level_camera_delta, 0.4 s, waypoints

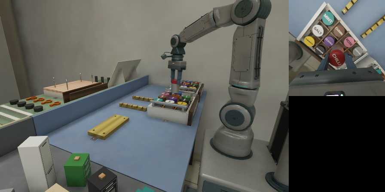R 189 182 878, 1 100 -1, -44 1 90, 47. Base. Camera 363, 0 30 95, 100 -2 0

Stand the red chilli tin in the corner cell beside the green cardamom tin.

R597511544500473500490 B500500500
